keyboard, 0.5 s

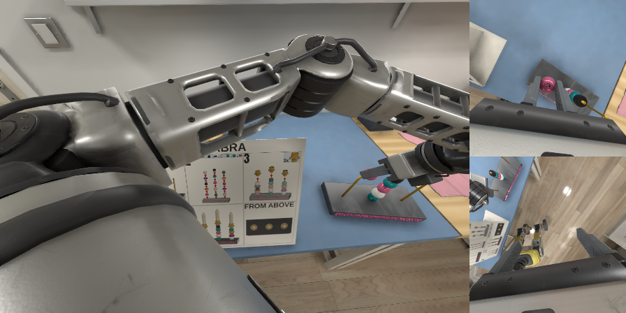R 437 -7 -76, 0 100 0, 72 0 -70, 110. L 351 345 259, -12 91 41, 96 0 29, 29. Base. Head 44 48. Camera 516, 0 74 67, 100 0 0

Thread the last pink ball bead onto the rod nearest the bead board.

L> a3 f28 w8 x9
